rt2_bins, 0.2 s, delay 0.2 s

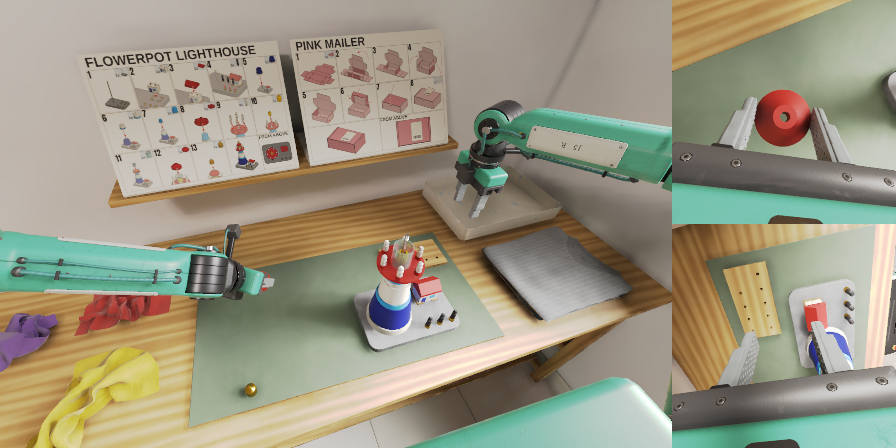R 588 -471 1084, 0 0 -100, -100 0 0, 55. L 595 53 956, 48 -32 -82, -56 -83 0, 55. Base. Head -15 44. Camera 136 -23 1549, 70 -18 -69, -26 -97 0

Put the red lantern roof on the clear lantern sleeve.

0 128 128 128 128 128 128 128 118 96 156 128 128 118 148 128 128 128 128 128
